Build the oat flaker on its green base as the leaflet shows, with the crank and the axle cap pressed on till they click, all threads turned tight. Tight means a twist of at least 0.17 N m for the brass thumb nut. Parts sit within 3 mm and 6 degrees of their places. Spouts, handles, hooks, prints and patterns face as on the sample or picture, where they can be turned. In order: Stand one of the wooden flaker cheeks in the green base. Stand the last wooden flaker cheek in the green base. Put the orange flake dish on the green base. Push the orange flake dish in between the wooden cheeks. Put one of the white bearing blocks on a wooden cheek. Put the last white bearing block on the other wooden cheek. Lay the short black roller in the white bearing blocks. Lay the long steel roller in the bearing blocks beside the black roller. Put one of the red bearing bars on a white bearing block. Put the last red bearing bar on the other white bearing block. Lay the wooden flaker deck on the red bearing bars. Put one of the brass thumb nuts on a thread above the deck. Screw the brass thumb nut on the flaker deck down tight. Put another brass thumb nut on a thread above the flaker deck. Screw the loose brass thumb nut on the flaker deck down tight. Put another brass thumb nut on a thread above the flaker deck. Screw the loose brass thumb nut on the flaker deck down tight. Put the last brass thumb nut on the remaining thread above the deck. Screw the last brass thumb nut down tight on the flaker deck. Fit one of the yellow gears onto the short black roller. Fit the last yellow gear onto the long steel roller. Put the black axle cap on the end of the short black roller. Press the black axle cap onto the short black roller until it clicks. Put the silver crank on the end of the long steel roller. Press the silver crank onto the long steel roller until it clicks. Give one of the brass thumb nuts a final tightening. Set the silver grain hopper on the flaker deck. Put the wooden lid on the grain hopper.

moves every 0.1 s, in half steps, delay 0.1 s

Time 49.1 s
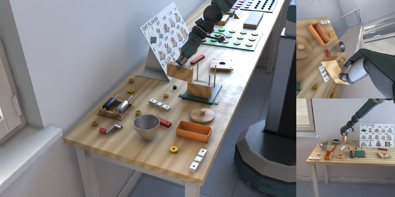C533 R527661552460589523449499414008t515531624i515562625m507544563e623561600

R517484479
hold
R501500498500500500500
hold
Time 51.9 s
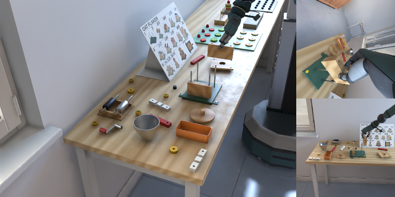C533 R574657588459590517463500407008t515531624i515562625m507545563e660558652

R442512508500506500500
R435516510500508500500
R453522508
R476522505
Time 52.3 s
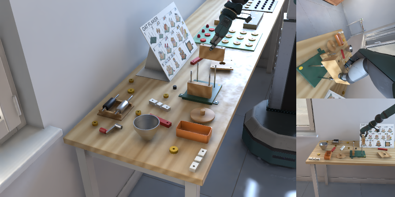C533 R563660590460590519459500409008t516531624i515562625m507545563e654566652

R491514501
hold
hold
hold
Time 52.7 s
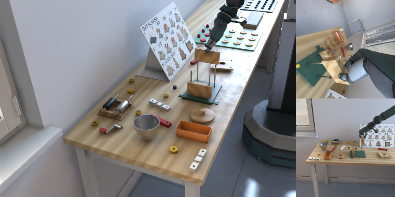C533 R559663590460590519458500409008t516531624i515562625m507545563e652570651

R502508501
R502518501501500498500
R499520502
R498516499
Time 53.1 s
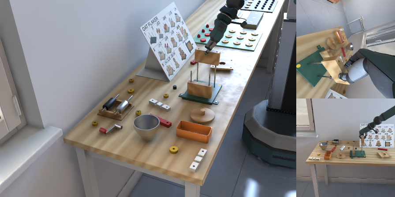C533 R560665590460590519458501409008t516531624i515562625m507545563e652571651

R500514500
R502516501
R502514501
R500512500
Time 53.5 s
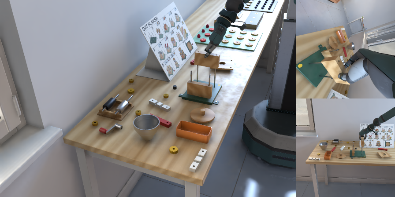C533 R559669591461590519458501409008t516531624i515562625m507545563e651574650

R501506503
hold
R497498501
R494498498
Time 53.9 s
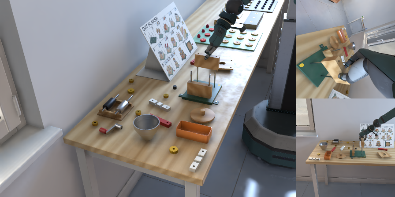C533 R560671591461590520458501409008t516531624i515562625m507545563e651574650

R500500496
R506500496
R504500500
R499502502
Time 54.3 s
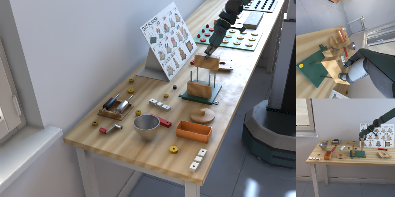C533 R559671590461590519458501409008t516531624i515562625m507545563e651574650

hold
hold
hold
R502518501
